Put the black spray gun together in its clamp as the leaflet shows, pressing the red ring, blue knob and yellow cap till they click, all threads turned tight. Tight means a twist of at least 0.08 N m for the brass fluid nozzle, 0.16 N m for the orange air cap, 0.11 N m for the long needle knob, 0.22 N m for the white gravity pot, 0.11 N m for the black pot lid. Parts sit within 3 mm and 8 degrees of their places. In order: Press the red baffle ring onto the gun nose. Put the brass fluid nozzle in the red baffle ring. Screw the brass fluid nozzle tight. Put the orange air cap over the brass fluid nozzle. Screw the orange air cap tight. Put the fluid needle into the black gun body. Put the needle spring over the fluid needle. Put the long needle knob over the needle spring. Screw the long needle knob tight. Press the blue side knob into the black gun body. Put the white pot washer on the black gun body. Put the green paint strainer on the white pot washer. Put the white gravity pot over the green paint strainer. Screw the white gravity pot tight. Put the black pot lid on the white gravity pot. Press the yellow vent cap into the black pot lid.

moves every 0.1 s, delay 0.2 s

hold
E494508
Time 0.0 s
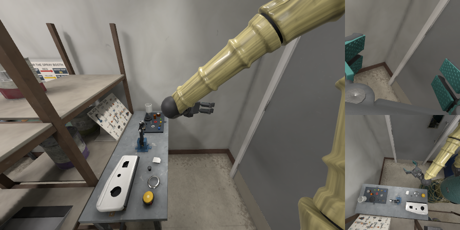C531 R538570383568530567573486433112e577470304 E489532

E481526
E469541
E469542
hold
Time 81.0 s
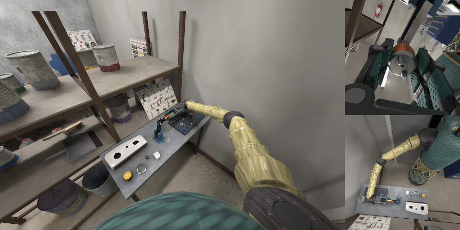C542 R490660420431500427573500431039e588616366 E481542

R499499499462500460500
R499499499462500460500e496487506
R499499499463500460500
R499499499463500460500
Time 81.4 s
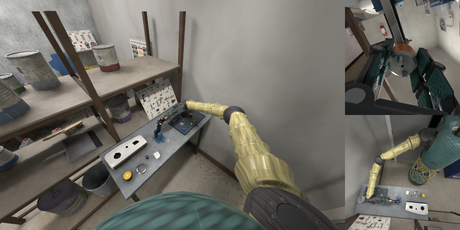C542 R490660420431499427550427454039e586609369 E481542

R499500499462500460500
R499500499462499460500e493487504
R499500500462499460500
R499500499462499460500
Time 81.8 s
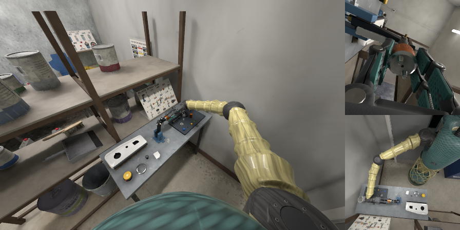C542 R491660420431499427495400506039e584603371 E481542

R499500499462499460500
R499500499462499460500
R499500499462500460500e491488505
R499500499462499460500
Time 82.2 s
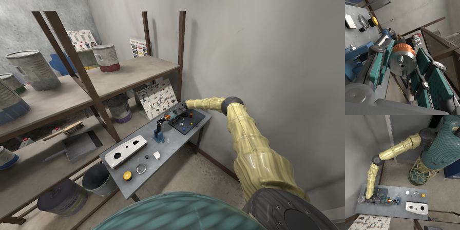C542 R490660420431499427443438554039e580596373 E481542

R499500499462499460500
R499500499462499460500
R499500499463499460500
R499500499463499460500e487487503
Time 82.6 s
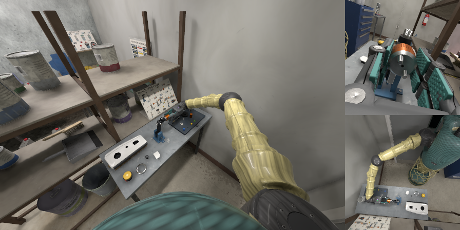C542 R490660420431499428430526566039e575590375 E481542

R499500499462499460500
R500500499462499459500
R500500499462499460500
R500500499462499460500e485491503
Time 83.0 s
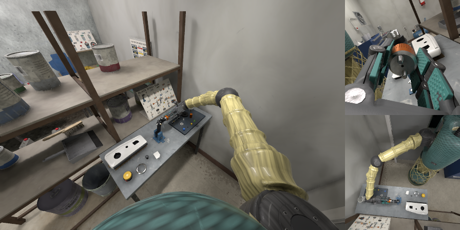C542 R490660420431499428460583538039e570584377 E481542

R500500499462499460500
R500500499463499462500
R500500499469499468500
R499500499476499475500
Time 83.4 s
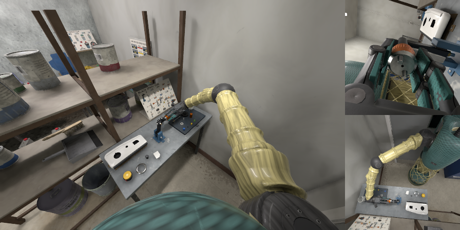C542 R490659420431500428515598485040e563579378 E481542

R499500500486499484500
R500500499
hold
hold
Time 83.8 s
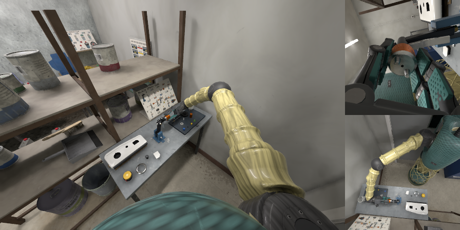C542 R490659420432499427537586465039e560578378 E481542

R500500499499500499516
hold
hold
hold
R504499505
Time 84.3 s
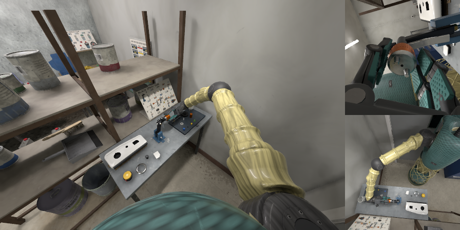C542 R490660419432499427537586464055e560578378 E481542

R512499513
R521501515507502502465
R528504509518504506500
R529505500528505508500
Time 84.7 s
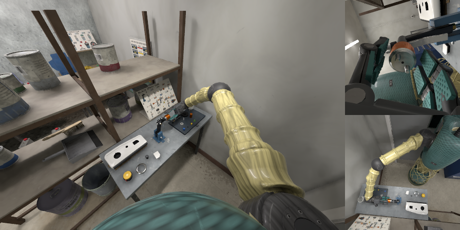C542 R494659423431500427537586465055e561580378 E481542

R526507491535504508500e544460492
R518506490539502509500e543459490
R511507494540500508500e537464489
R505509499540497506500e530470489
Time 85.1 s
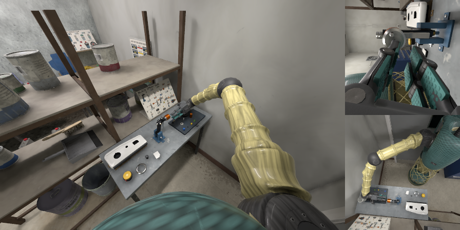C542 R505663423425521437524597503020e578566375 E481542

R502509503540495504500
R500508505539494503500
R498508507539493501500
R497508507539491499500
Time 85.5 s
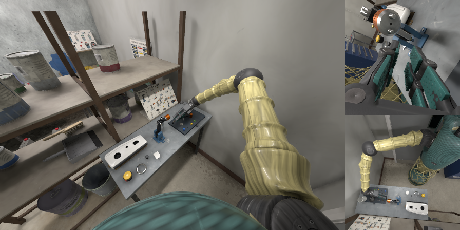C542 R507667422425546453513580558020e589556370 E481542

R498508507538489497500
R498508507537487495500e510482492
R498508507536486493500e507483493
R498508507535485491500
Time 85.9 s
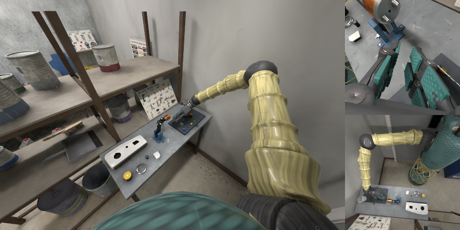C542 R506671426431568476502536593020e594548367 E481542

R499508507534483489500
R498507507533482487500
R498508507532481485500
R497509508530480483500
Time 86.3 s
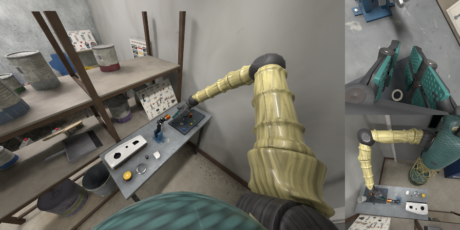C542 R506675429444583500479486597020e592539366 E481542

R497510508528480481500
R496513508523483483500
R494516508516488487500
R495516506508493492500
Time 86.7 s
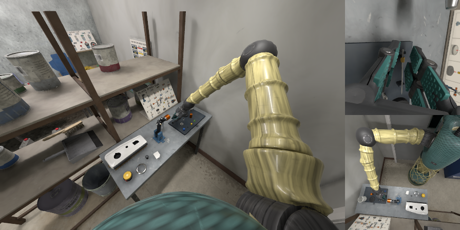C542 R505679432461589524446457572020e571529367 E481542

R498509503503498496500
hold
hold
hold
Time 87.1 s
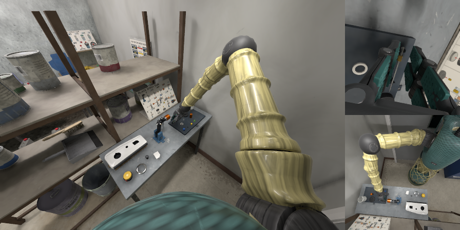C542 R503684434467589531435455562020e561529369 E481542

R496509502
R493517505499500499500
R493520506
R493517506
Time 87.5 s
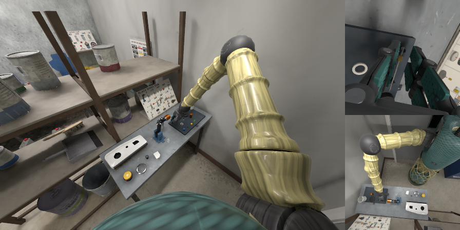C542 R502687435468590530435456562020e558532371 E481542

R496510502
R499502500501500500480
hold
hold
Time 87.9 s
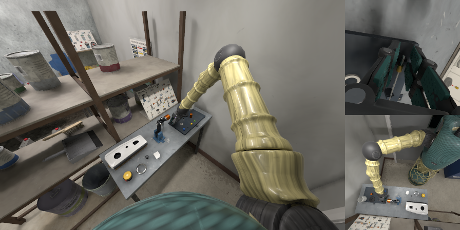C542 R500693437468590530435456562020e556536372 E481542

hold
hold
R500497500
R499495500
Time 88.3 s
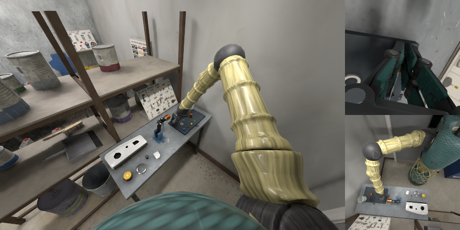C542 R500693437468590530435456562008e556536372 E481542

R499492499
R501490498
R507487493501500501500
R513485485501500502500
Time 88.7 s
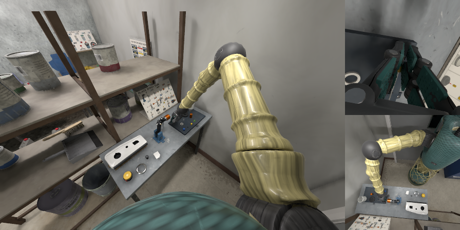C542 R500690437468590530435456562008e557534371 E481542

R515487471503500503500
R509489459504500505500
R489487453504500504500e496478491
R471483453503499503500e471473491
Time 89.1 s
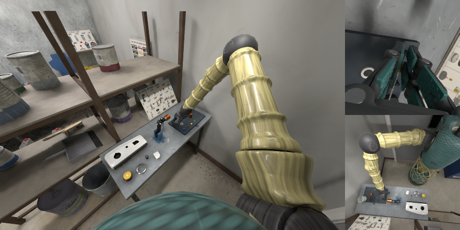C542 R505684423463586535438449560008e565526367 E481542

R461481453502499502500
R459481452502500503500
R461482453503500503500
R462482454503500503500
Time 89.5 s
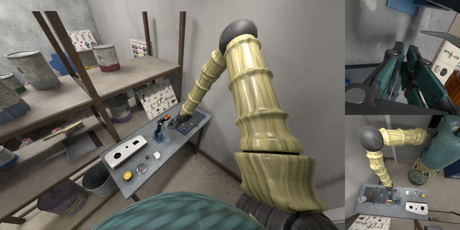C542 R492677405460584538440445558008e551515363 E481542

R461482453502499503500
R461481453502499503500e459481483
R461481453502500503500
R462482453502500503500
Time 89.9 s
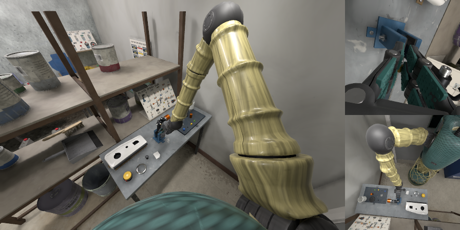C542 R475668385456580541442440555008e532506356 E481542

R462482454503500503500
R461483459503499503500
R458487480504499504500e466495483
R460492503504499505500e477503493
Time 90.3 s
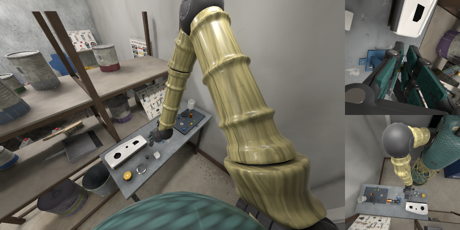C542 R459661366453576544444436553008e513499347 E481542

R476496519503500505500
R495499523502500503500
R504500515
hold
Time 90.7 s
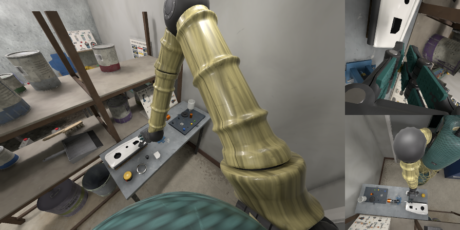C542 R448658370449572548448430549008e510501346 E481542

hold
hold
hold
hold
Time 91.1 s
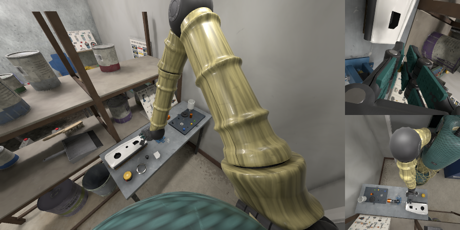C542 R449658372449571548448430549008e511501347 E481542

R501500501
hold
hold
hold
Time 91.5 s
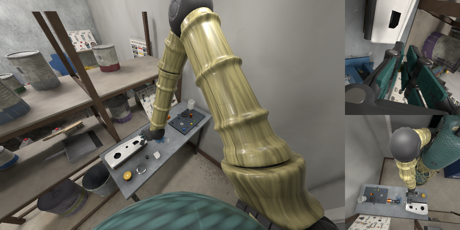C542 R449659372449571548448430549008e511501347 E481542

R501499501
R502499502
R503499504
R504500505
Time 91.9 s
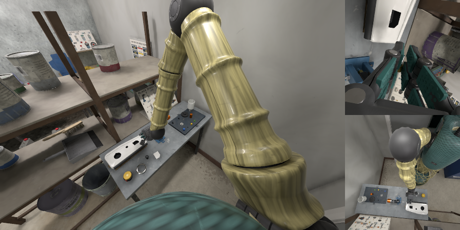C542 R449658373449571548448430549008e511501347 E481542

R505500505
R505500504
R503499503
hold
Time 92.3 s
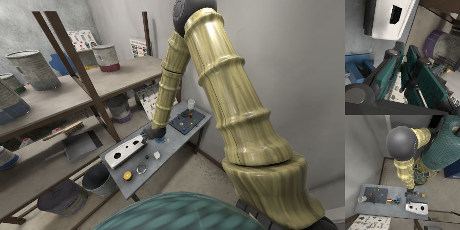C542 R451658375449571548448430549008e514501348 E481542

hold
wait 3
R499500499
hold
hold
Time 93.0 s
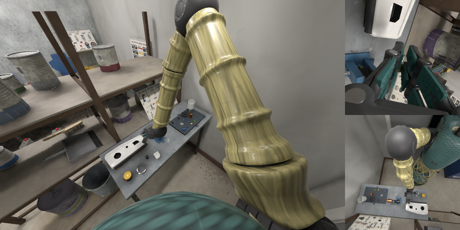C542 R451658375449571548448430549008e514501348 E481542

hold
R506500507
R513500514
R517500517
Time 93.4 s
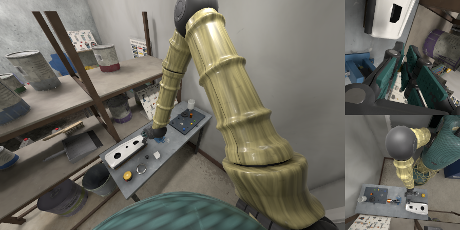C542 R451658375449571548448430549008e515501349 E481542

R517500516
R515499516e518501505
R515500516
R515500515
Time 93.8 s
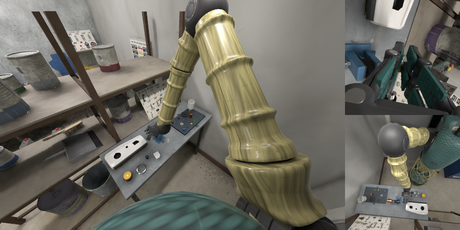C542 R458658382449571548448430549008e525502352 E481542

R514500515
R511499511
R507499507
R503500503
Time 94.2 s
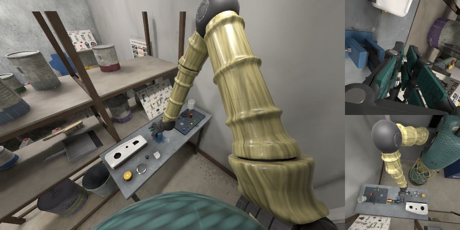C542 R464658389449571548448430549008e532503354 E481542

hold
hold
R500499500500500500512
hold
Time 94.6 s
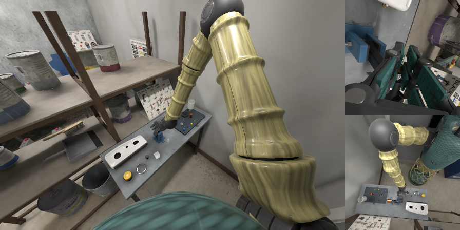C542 R466658390449571548448430549008e534503355 E481542

R500500500
hold
R501499499501500499500
R508491494502498497500
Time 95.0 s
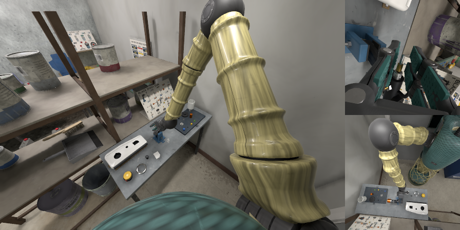C542 R466658390449571548448430549020e534503355 E481542

R518484488505494494500
R533480484512486486500e483468471
R544480484518479477500
R545483488521475472500
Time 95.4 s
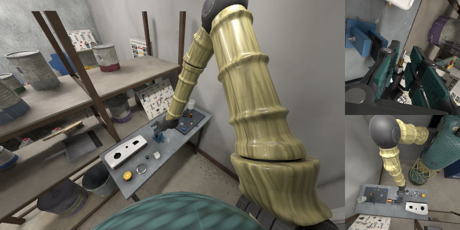C542 R471654387450572549440431541020e531495348 E481542

R542488494521473469500
R538496504520472468500e426496465
R532503513519472467500e425511473
R524510521517472466500e448518489
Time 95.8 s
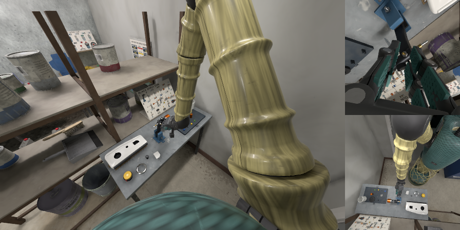C542 R490647383461574554410457493020e507485331 E481542

R518514528516471465500e473520503
R518518532515471465500e484521512
R517520533514471465500e486524514
R515520533512471464500e486525514
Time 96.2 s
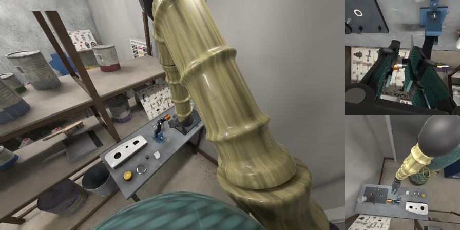C542 R501652393473577559415510448020e494493332 E481542

R513519532510471464500e484526512
R514519533509471463500e483527512
R515520533507471463500e483530512
R515520533505471463500e483531511
